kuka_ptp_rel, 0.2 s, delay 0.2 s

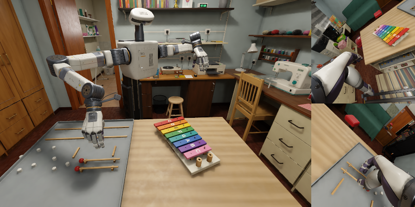R joints 99 94 -113 104 54 -53 59, 474 -568 112, 1 0 -100, 83 -55 1, 23, tips 15 28 125, 23 66 126, 6 66 126, -10 40 66, -22 39 59. L joints 98 68 -75 129 -94 75 -144, 450 201 309, 0 0 -100, -88 48 0, 96, tips 15 12 123, 21 -106 124, 4 -106 125, -13 -107 122, -28 -104 102. Torso joints 708. Base. Camera 974 -717 533, -65 62 -45, 69 72 -1

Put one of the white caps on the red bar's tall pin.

R: PTP_REL {A1 0.77, A2 3.54, A3 -0.88, A4 -3.92, A5 2.63, A6 2.72, A7 -5.90}
R: GRIP(23.2)
L: PTP_REL {A1 0.08, A2 -0.03, A3 0.05, A4 -0.06, A5 0.10, A6 0.08, A7 -0.03}
